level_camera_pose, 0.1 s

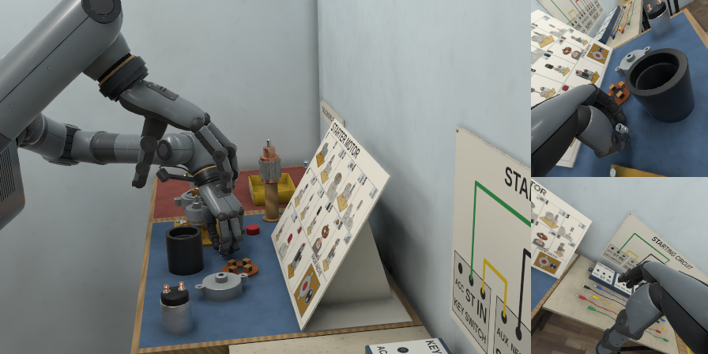R -119 275 869, 0 100 0, 100 0 -6, 96, tips 17 -13 122, 29 106 124, 6 107 125, -18 107 121. L -121 590 1371, 0 100 -1, -61 1 79, 19, tips 17 -30 123, 25 -65 124, 6 -65 124, -13 -40 65. Base. Camera 1461, -1 31 95, 100 5 0
R470569467500600500600500494096t500500500i500500500m500500500r500500500 L470648593500600499439501579019t500500500i500500500m500500500r500500500 B500500500

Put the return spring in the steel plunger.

L470647593500600499439501579019t500499501i500502501m500503501r500500502
